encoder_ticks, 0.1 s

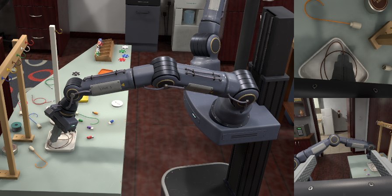R joints -31 -21 -50 100 51 91 85, 319 -251 451, 28 96 -7, 96 -28 2, 110. L joints 0 70 10 37 -34 53 -130, 762 170 31, 38 -3 -92, 54 -80 25, 0. Torso joints 457. Camera 713 1367 924, -21 -83 -52, -98 21 5
1696,1814,1480,3188,2631,3088,3019,110,2048,2850,2161,2473,1662,2655,567,0,457

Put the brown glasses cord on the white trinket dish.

1696,1814,1480,3188,2631,3088,3019,110,2047,2849,2158,2483,1668,2658,594,0,457
